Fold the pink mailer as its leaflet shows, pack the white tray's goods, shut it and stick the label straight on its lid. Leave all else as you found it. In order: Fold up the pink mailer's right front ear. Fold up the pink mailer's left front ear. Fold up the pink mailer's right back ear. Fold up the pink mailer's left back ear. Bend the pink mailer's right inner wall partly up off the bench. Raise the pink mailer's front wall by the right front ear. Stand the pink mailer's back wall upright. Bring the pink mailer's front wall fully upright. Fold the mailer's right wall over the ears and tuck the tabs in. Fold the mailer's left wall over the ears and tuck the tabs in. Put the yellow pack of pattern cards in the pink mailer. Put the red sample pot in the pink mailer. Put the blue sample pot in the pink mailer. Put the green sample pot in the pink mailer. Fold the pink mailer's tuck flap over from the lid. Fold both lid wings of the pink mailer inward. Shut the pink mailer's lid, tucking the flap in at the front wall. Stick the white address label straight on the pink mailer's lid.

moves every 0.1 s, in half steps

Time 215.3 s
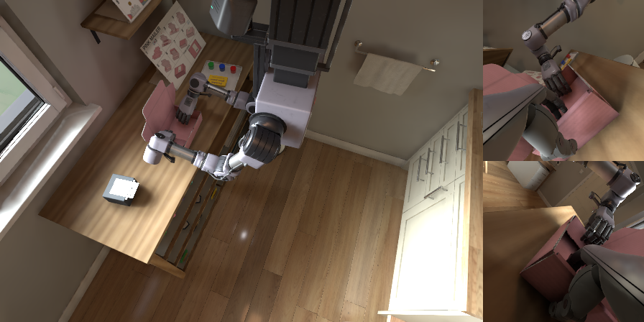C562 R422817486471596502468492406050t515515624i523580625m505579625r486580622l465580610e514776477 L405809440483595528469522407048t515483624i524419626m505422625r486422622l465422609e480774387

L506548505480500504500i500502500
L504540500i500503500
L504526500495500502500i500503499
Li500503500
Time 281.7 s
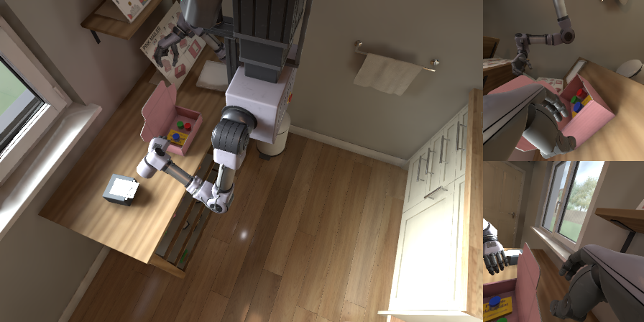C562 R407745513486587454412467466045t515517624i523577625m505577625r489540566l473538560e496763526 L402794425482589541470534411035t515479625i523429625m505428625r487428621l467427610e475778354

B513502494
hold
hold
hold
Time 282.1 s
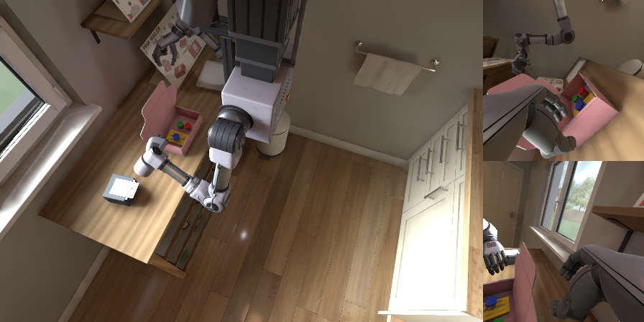C562 R406745514486588454412468466045t515517624i523577625m505577625r489540566l473538560e493763527 L401794425482590541469534411035t515479625i523429625m505428625r487428621l467427610e471778355

hold
L498500499
hold
hold
hold
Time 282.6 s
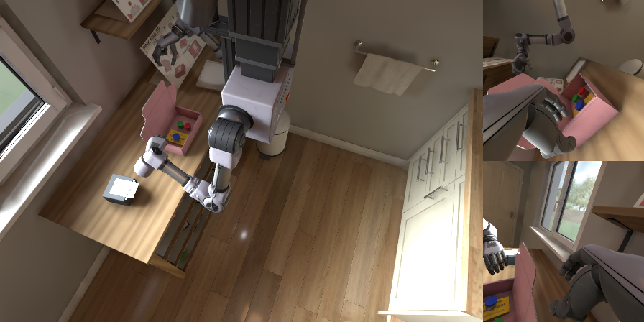C562 R406745514486588454412468466045t515517624i523577625m505577625r489540566l473538560e494763527 L401794425482590541469534411035t515479625i523429625m505428625r487428621l467427610e471778355

Lt500501500i500497500m500501499
Lt500509501i501489502m500512492r501507497l500502500
Lt500521501i502477502m500522477r502522485l503517495
Lt500527500i502475500m500525460r502531465l507533477
Lt500524497i502479497m500515461r501523456l506531459
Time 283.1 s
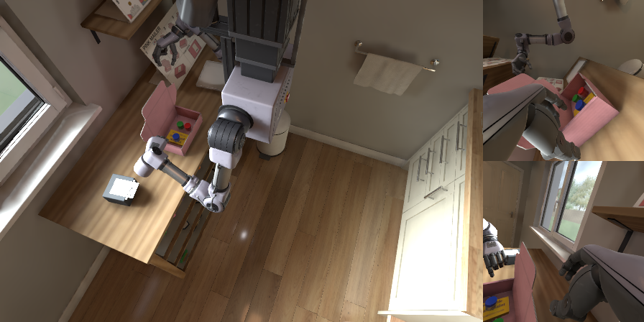C562 R406745514486588454412468466045t515517624i523577625m505577625r489540566l473538560e493763527 L401794425482590541469534411054t515498626i525406628m505451601r489451604l471447602e471778355

Lr500510466l502515460
Lm500501490r500500483
Lm500500496r500501493l500500492
Lr500500495l500500496
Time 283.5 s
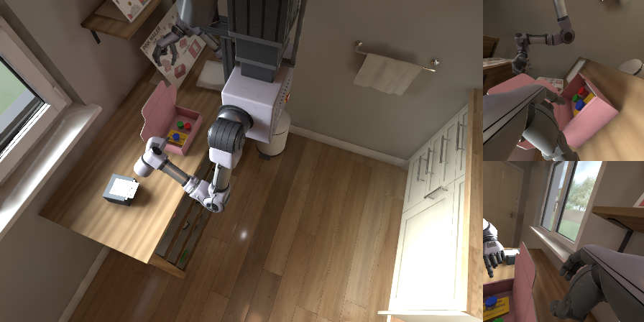C562 R406745514486588454412468466045t515517624i523577625m505577625r489540566l473538560e493763527 L401794425482590541469534411069t515511623i526397625m505457576r489460570l473462563e471778355

Ll500500497
Ri500501500
Rt500495501i500507501m500492497
Rt500485502i501516502m500475482
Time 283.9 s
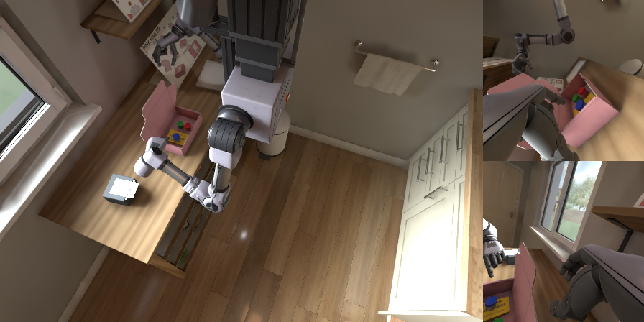C562 R406745514486588454412468466047t515514625i524581626m505571623r489540566l473538560e493763527 L401794425482590541469534411070t515512623i526397625m505456574r489460566l473462560e471778355

Rt500477500i502520501m500471466
Rt501477497i502518498m500478456
Ri501512497m500490471
Rm500498485
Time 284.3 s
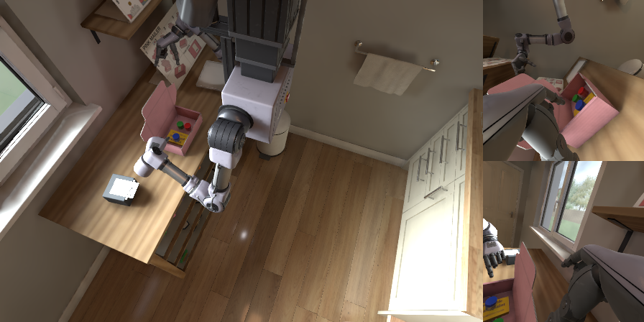C562 R406745514486588454412468466067t515489623i525600626m505543578r489540566l473538560e494763527 L401794425482590541469534411070t515512623i526397625m505456574r489460566l473462560e471778355

Rm500500495
hold
hold
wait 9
R498494490498500504500t500508502i500499500 L503498504t500493501i500502500
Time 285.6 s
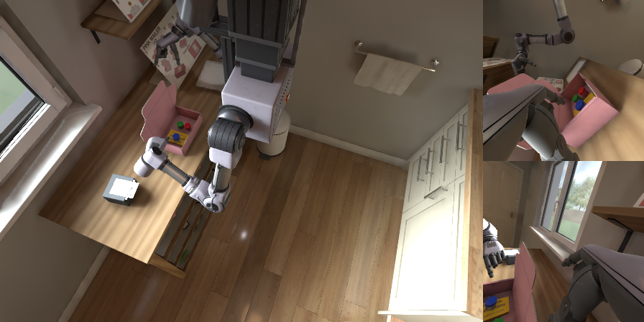C562 R406745514485587454412467466070t515488623i526602626m505544575r489540566l473538560e494763527 L401794425482590541469534411070t515512623i526397625m505456574r489460566l473462560e471778355

R497488479495500506500t500512502i500496500 L505494509t500489502i499505501
R495480460493498510500t499514502i499494500 L509488518499502497500t500487501i499508500
R493470446489496514500t500512500i500494499 L513486524497504496500t500488500i499507499
R490466433484496519500t500511500 L513490528497504496500t500489500
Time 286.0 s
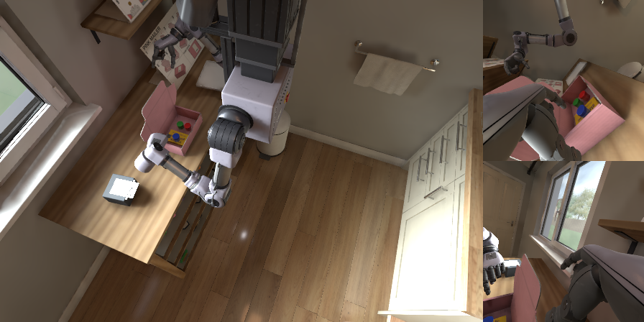C562 R404739504478582447416457467048t515504625i525592626m505544575r489540566l473538560e492765522 L403792430484590540468534411049t515496624i525408626m505456574r489460566l473462560e471780360

R489470426483498521500t500510500i499495499 L515498529500504496500t500490500i499505499
R490482429486498520500t500510500i500493500 L513508524500504496500t500489500i499507500
R492496438487498518500t500503500i499490500 L507518517t500489500i499509500
R494508462492498512500t500502500i499489500 L505518509t500492500i499510500
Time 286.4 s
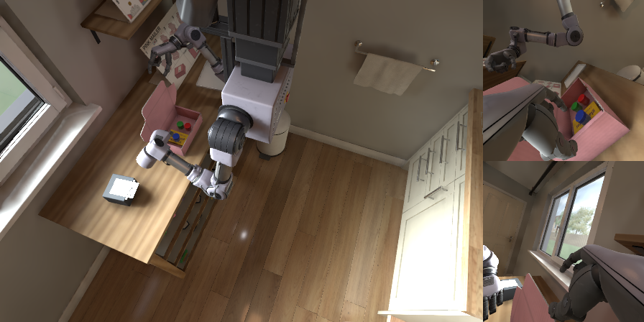C562 R402736489469573439423443471035t515513625i524583626m505544575r489540566l473538560e490771507 L405794434487591540467534412031t515483624i524417626m505456574r489460566l473462560e473781369

R497514479495498506500t500501500i500496500 L503514504t500499500i499511500
Ri500497500 Lt500501500i499505500
Ri500497500 Lt500499500i499505500
R500500500t500498500i500499500 L500502500
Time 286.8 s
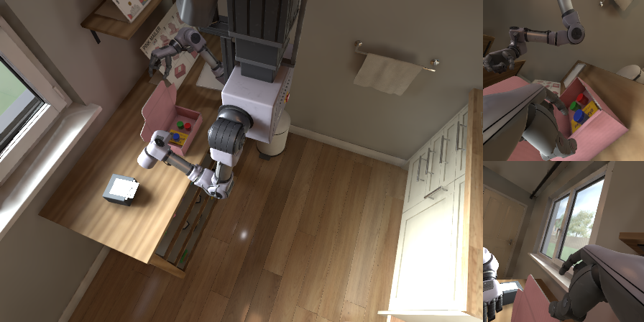C562 R402738488468571438425441471031t515514625i523578626m505544575r489540566l473538560e491773503 L405796435487591540467535412026t515482624i523426626m505456574r489460566l473462560e474781370

Rt500507499i499491499m500500499r500500499l500500499 Li500505499
R500502500t500501500i500499500r500499500l500500499 Li500502500
R500508500t500505499i500495499r500499500 L500508500t500497500i500504500
R500516500t499499500i500503500r500500501l500500501 L500516500t500496500i500504500
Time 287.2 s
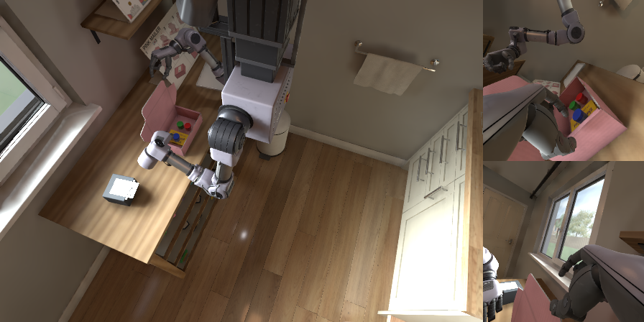C562 R402738488468571438425441471026t515517624i523574626m505544574r489539566l473538559e491773503 L405796434487591540467534412023t515480624i523429626m505456574r489460566l473462560e474781370

R503524499l500500501 L502528501t500495500i500505500
R503532499501500503500t500498500 L502536501t500495500i500505500
R497536501 L502536501t500496500i500504500
R492536503i500501500 L500528500t500496500i500505500
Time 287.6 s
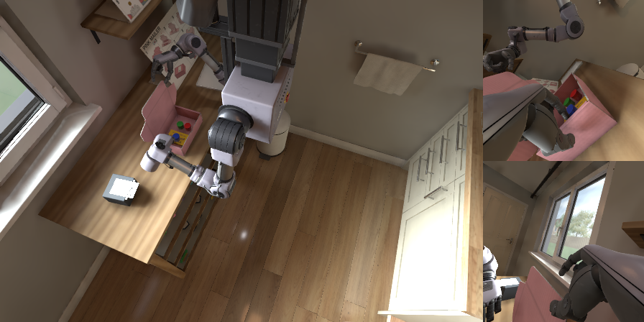C562 R402746488467571438425440471028t515516624i523576625m505544574r489540566l473538560e495775501 L406804435487591540467535412013t515474624i522436626m505456574r489460566l473462560e476782371

R489534504 L498518499t500495500i500505500
R491532505 Lt500495500i500505500
R495534502 Lt500495500i500505500
R500532500 L500500500t500495500i500505500
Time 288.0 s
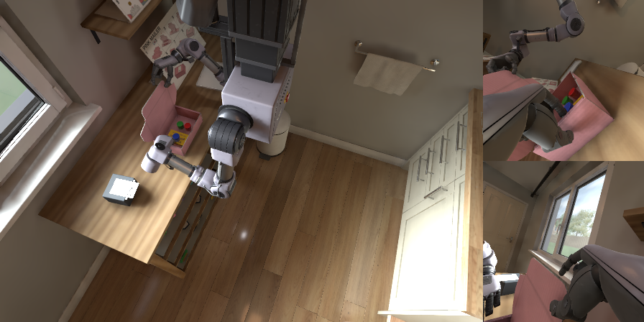C562 R400753488467571438425440471029t515516624i523577625m505544574r489540566l473538560e497776500 L406806435487591540467535412004t515468624i521442626m505456574r489460566l473462560e476782371

R503526499 Lt500495500i500505500
R505518498 Lt500495500i500506500
R503510499 L500504500t500496499i499505498
L500508500t501488496i499513494m500500497r500499498l500500498
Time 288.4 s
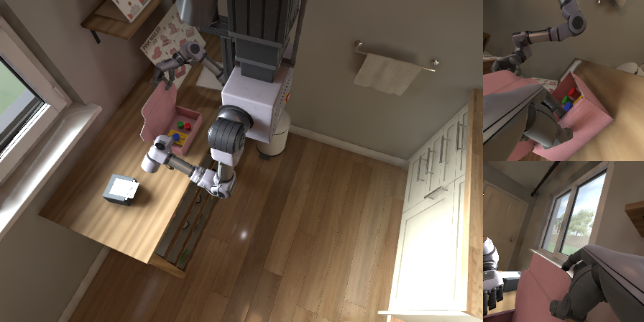C562 R401757488467571438425440471029t515516624i523577625m505544574r489540566l473538560e499777499 L406806435487591540467535412000t515465625i521444626m505456574r489460566l473462560e476782371

L500510500t502480492i498520489r500500497
L500508500t503479491i498522488m500500497r500500497l500500497
L502508501i498522489m500500497r500500497
Lt503482493m500500497r500500497l500500498
Lm500500497r500500497l500500498
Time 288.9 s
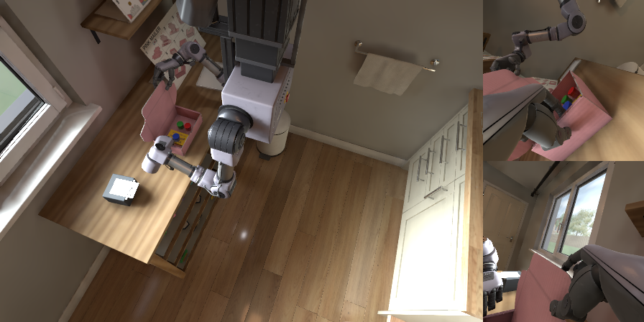C562 R401757488467571438425440471029t515516624i523577625m505544574r489540566l473538560e499777499 L405807434487591540468534412000t514463623i521444625m505456569r489460562l473462556e477782371

Lt504482493m500500497r500500497l500500498
hold
Lm500500497r500499497l500499498
R502500501
Lm500500497l500499498
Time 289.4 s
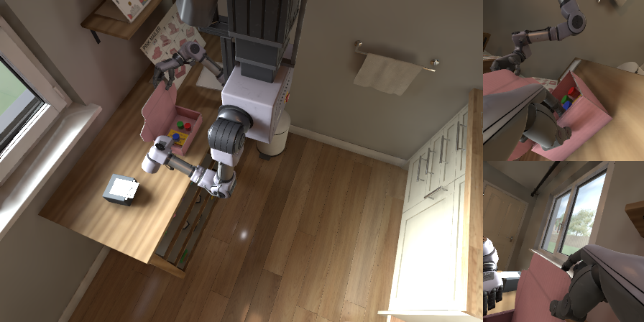C562 R401757488467571438425440471029t515516624i523577625m505544574r489540566l473538560e499777499 L405807435487591540468534412000t514463623i521444625m505456565r488459557l473461553e477782371

Lm500499498r500499499l500499498
R503500499
hold
hold
R500500500502496505500
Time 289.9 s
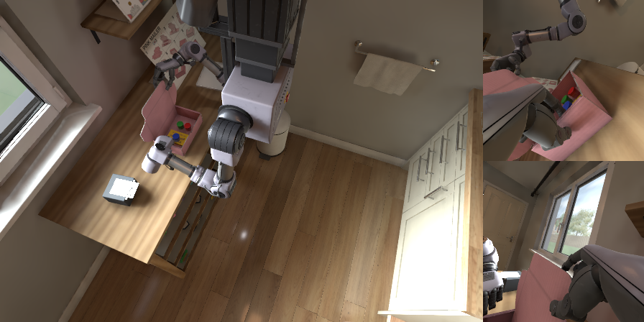C562 R401757488467571438425440471029t515516624i523577625m505544574r489540566l473538560e499777499 L405807435487591540468534412000t514463623i521444625m505455563r488458556l472461551e477782371

R501500498506492512500
R503500499509486518500
R504500497512482521500
R503500499513480524500
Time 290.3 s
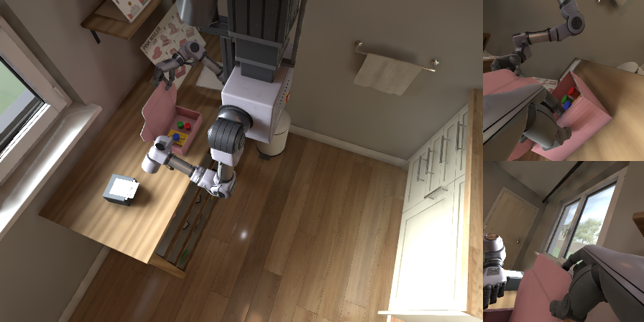C562 R401757488464571439436434460029t515516624i523577625m505544574r489540566l473538560e499776502 L405807435487591540468535412000t514463623i521445625m505455563r488458556l472461551e477782371

R502500496512480526500
R504500497512480526500
R504502495512482526500
R507502495513486528500t498501500
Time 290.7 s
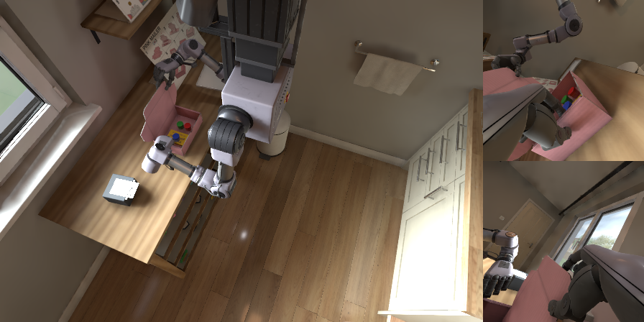C562 R401757487459569441457428446030t518516624i523577625m505544574r489540566l473538560e499775506 L405807435487591540468535412000t514463623i521444625m505455563r488458556l472461551e477782371

R512502494514492531500t496501500
R516504494513496533500i500499500
R519504493513496533500
R519504493515498534500t496505500i499494500r500500499l500500499
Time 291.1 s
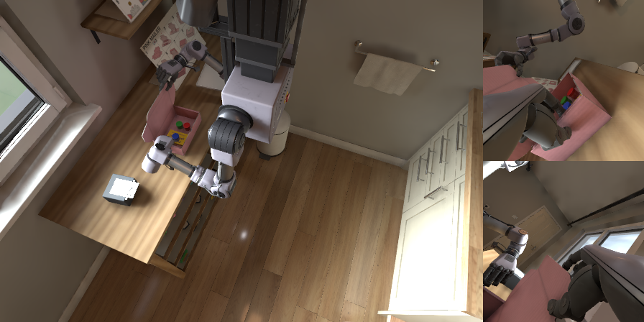C562 R404757486445563445476426437030t519516624i523578626m505544574r489540566l473538560e504776506 L405807435487591540468535412000t514463623i521444625m505455563r488458556l472461551e477782371

R516504494515498534500t496510499i499490499m500500497r500500497l500500497
R516504494513496533500t497512498i499488498
R513504495514496536500t496510498i499490498m500500497r500500497l500500497
R513506495514496536500t496508499i500493499m500500497r500500497l500500498
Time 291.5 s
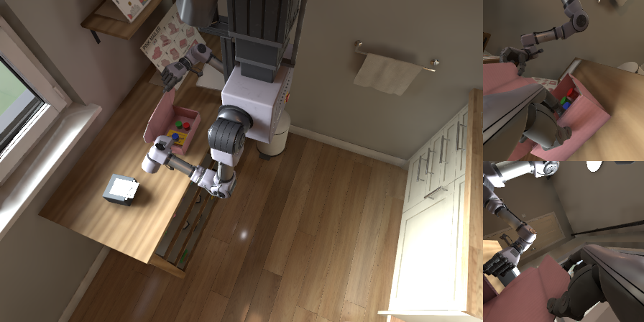C562 R407757484431553450495428430027t521517624i523574625m505544571r489540563l473538557e511778506 L405807435487591540468535412000t515463623i521444625m505455563r488458556l472461551e477782371

R512506497517496535500t495505500i500496500m500500497r500500497l500500498
R512506497517496535500t495504500i500497500m500500497l500501498
R511508496515496534500i500498500m500500499r500501499l500501499
R510508498518496533500t494504499m500500501r500501500l500500501
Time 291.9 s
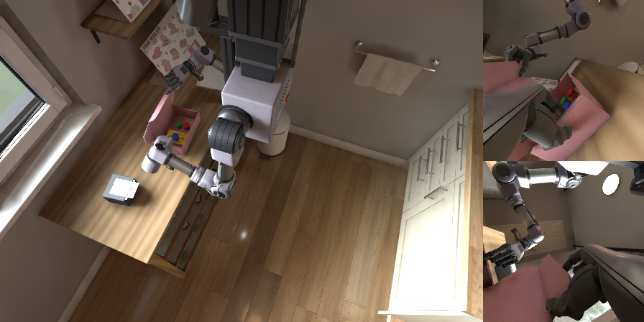C562 R409759484420539454513437424028t521516625i523575626m505544568r489540560l473538554e516778507 L405807435487591540468535412000t515463623i521444625m505455563r488458556l472461551e477782371

R509508500519496534500t494503499i500498500m500500502r500501501
R507510499518496533500i500498500m500500503r500500502l500500502
R507510499518494531500i500498500r500500503l500500502
R504508500516496526500t493502500m500500502
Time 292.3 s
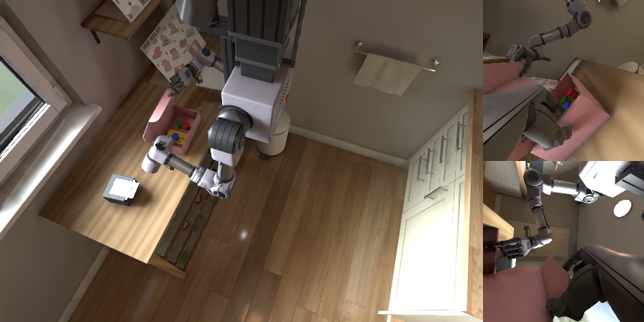C562 R410760483414525456528452417028t522517624i523576626m505544570r489541562l473538556e518778507 L405807435487591540468535412000t515463623i521444625m505455563r488458556l472461551e477782371

R502506501512498517500i500498500
R502504501509498509500m500500501r500499501l500500501
Rm500500501
Lt504483494i498523489m500500499r500499499l500499499
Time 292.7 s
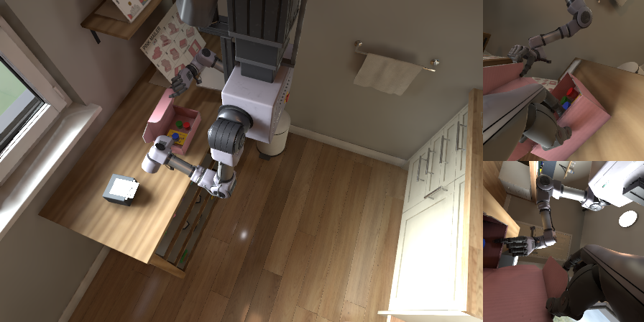C562 R411761483413521456532458415028t522517625i523576626m505544572r489540564l473538558e519779507 L405807435487591540468535412000t515463623i521444625m505455563r488457556l472460551e477782371

Ri500498500m500500501
Rt495501500
R502504501505498507500t495500500i500499500m500500501r500500501l500500501 Li498524488
R502512501511498514500t494498500i500502500m500500501
R502522501516498521500t494496500i500503500m500500501r500500502
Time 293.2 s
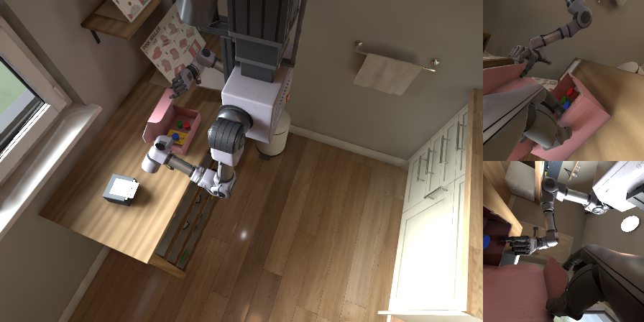C562 R411762483412518456535462414028t522517625i523576626m505544573r489540565l473538559e519779507 L405807435487591540468535412000t515463623i521444625m505455562r488457555l472460550e477782371

R500532500519498529500m500500501r500500501l500499501
R493540501518498531500t492496500i500504500
R488540503516500527500t493497499 L501506498
R490530502511500519500
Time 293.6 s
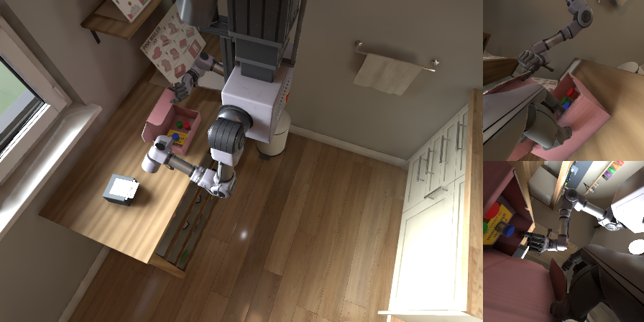C562 R409769484410502457542482411032t513515624i523580626m505544574r489540566l473537560e518779505 L405807435487591540468535412000t515463623i521444625m505455562r488457555l472460550e477782371

R495518502
R500496500499500493500t500496500i500501499
R504480497492500480500t501496500
R505472498487500472500t501497500
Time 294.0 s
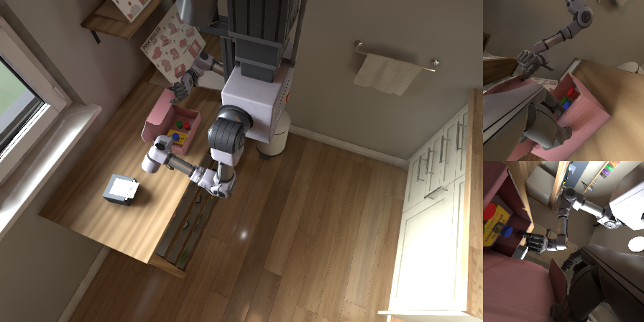C562 R409768484410506457541479411035t513512624i524581625m505544574r489540566l473537560e518779505 L405807435487591540468535412000t515463623i521444625m505455562r488457555l472460550e477782371

R504472500484502468500t502499500
R500474500483502470500t502505500i500497500
R498478499482502469500t501511500i499490500m500500498r500500498l500501498
R497484501478504472500t501518498i499484498m500500497r500500497l500500497
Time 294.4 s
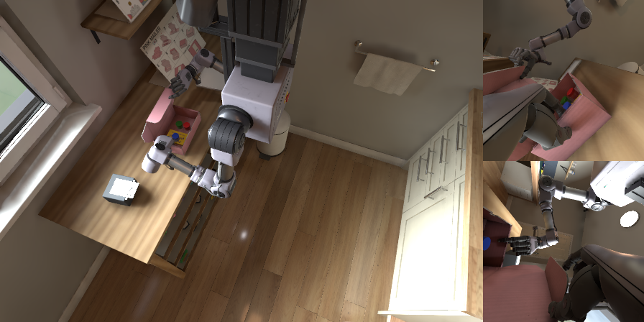C562 R409763484413523456531456416029t516516624i523577625m505544573r489540565l473538559e517779507 L405807435487591540468535412000t515463623i521444625m505455562r488457555l472460550e477782371

R499488502475506477500t500519497i499482497m500500497r500500497
R501492503474506481500t499509499i499492499m500500497r500500497l500500498
R501494503470508483500t498500500i500501501m500500497r500500497l500500498
R500498504469510485500t498495501i501506502m500500497r500500497l500500498
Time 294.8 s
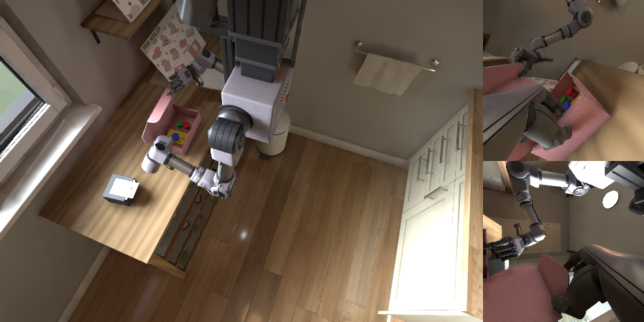C562 R409761484414526455519435426016t517525623i522568624m505544569r489540561l473538556e520779507 L405807435487591540468535412000t515463623i521444625m505455562r488457555l472460550e477782371

R500498504469508485500t498494501i500507501m500500497r500500497l500500498
R504496502471508486500t499494501i501506501m500500497r500501498l500501498
R507494499476508486500t499495500i500504500m500500499r500501500l500501499
R519490493482506491500m500499507r500500507l500499505
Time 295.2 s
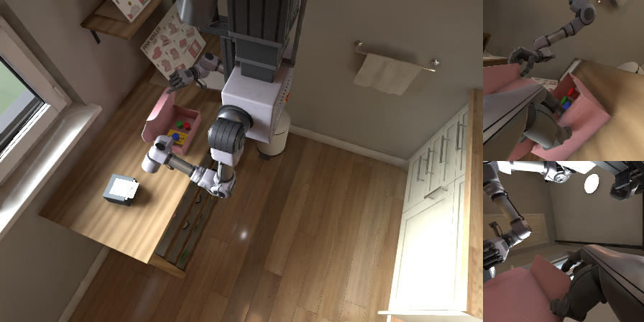C562 R410760485415526455507420440027t515518624i523575625m505544566r488541559l473538554e524779506 L405807435487591540468535412000t515463623i521444625m505455562r488457555l472460550e477782371

R532484489491502496500t500495500i501504500r500499506l500499505
R543484485496500498500i500504500m500500506r500500505l500500505
R544486483r500500502
R536490484
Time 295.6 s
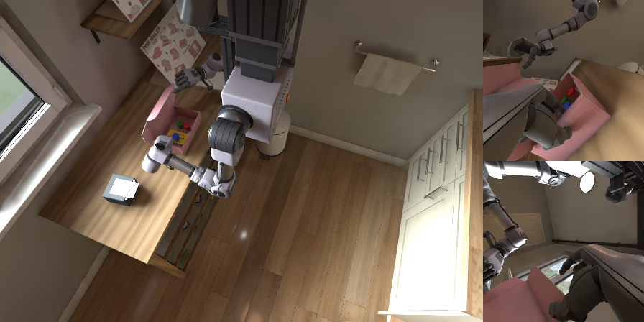C562 R419757482415526455506419442032t515514624i523579625m505543574r489540566l473538560e534778506 L405807435487591540468535412000t515463623i521444625m505455562r488457555l472460550e477782371

R525494490
R513498495
R505500498
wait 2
L500500500500500500500
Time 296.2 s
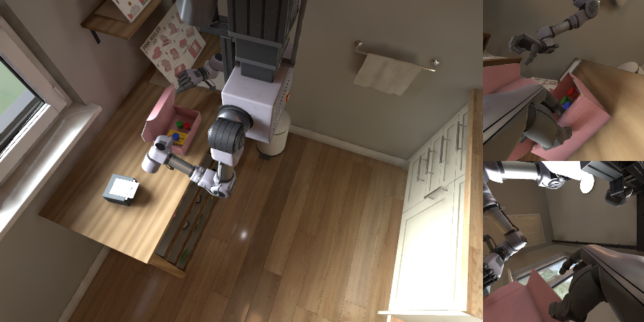C562 R421756481415526455506418442033t515514624i523579625m505543574r489540566l473538560e538778507 L405807435487591540468535412000t515463623i521444625m505455562r488457555l472460550e477782371

hold
hold
hold
L500500500
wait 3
R501506507503498499500t500503500i500498500 Lt503487496i499517492
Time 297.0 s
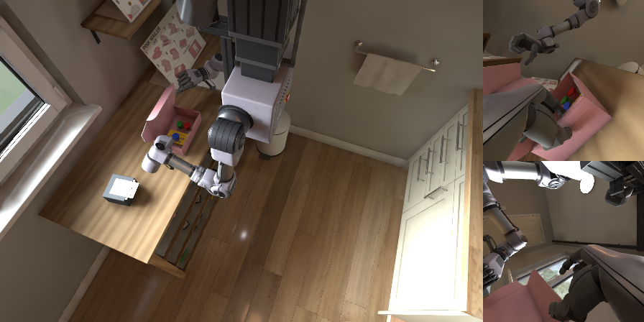C562 R421756481415526455506419442033t515514624i523579625m505543574r489540566l473538560e538778507 L405806435487591540468535412000t515463624i521445625m505455562r488457555l472460550e477782371

R502512519507492499500t500506500i500495500 Lt501496499i500505498
R500522538512486497500 Lt500501500i500499500
R496530554515480496500t500504500i500495500
R490532571519476493500t500504500i500496500 L502502501t500501500
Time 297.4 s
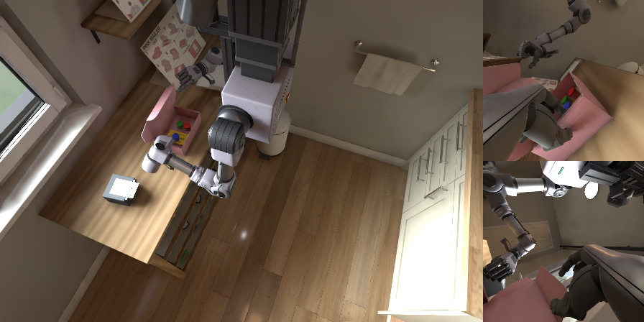C562 R421762490421532448512424436024t515519624i523574625m505543574r489540566l473538560e534774519 L405806435487591540468535412002t515465624i521442626m505455562r488457555l472460550e477782371

R486530580520474490500i500496500 L501502498t500501500i500500499
R480530588521472488500t500499500i500500501 L501492498498502499500t500503500i500497500
R475526588521474488500t500508498i499491498m500500499r500500499l500500499 L501478498t501508500i501492500m500501504r500501503l500501503
R474524587519476487500t500501500i500499500m500500501r500500501l500499500 L499460497500500500500t500511500i501488500m500502507r500503506l500501504
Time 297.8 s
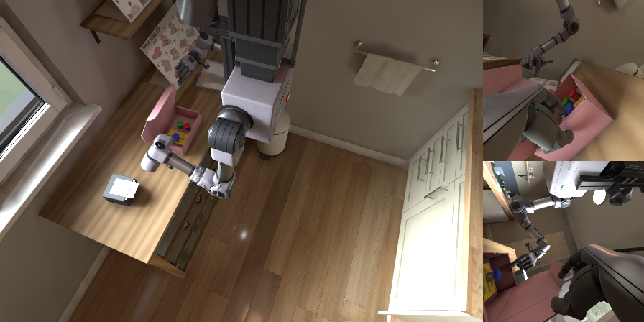C562 R418768506434545440519433429020t515522624i523570626m505543574r489540566l473538560e519767531 L406804435487591540467534412006t515469624i522439625m505456563r488457556l472460551e476782371

R474522583519478485500t500504500i499495499m500500501r500501500 L497450496502500501500t500508500i501491500m500501509r500503507l500501504
R480518566515482487500t501511498i499489497m500500498r500500498l500500498 L488442488505504503500r500501506l500501505
R485514546511486490500t500499500i500502500m500501500r500500499l500501500 L479440479512506503500m500499505r500500505
R493510523r500500501 L467442467517510506500l500501504
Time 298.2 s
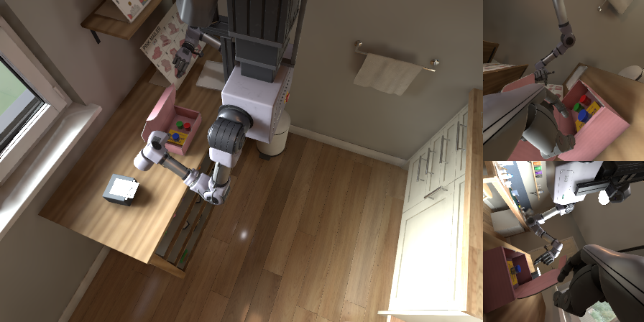C562 R414772522448557437524439425011t515528623i522564624m505544573r489540565l473538559e502761535 L403790431486588546463538415018t515477624i523430625m505456573r489460565l473461558e470780363

R497504507504498497500m500500501l500500501 L458448462522516509500m500500502l500501502
Rt500497501i500503501r500500501 L453456460527518509500
L448460460529518509500
R500500500 L446466461531518510500
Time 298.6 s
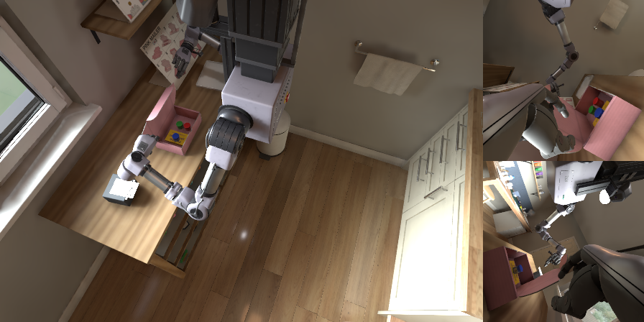C562 R414773522449558437524439424019t515523624i523570626m505544574r489540566l473538559e501760535 L392780423488576563450550430018t515477624i523430625m505457574r489460566l473462559e456770345

L445468462531518510500
L448470466527516509500
L452474470525516508500
L466482479518512504500
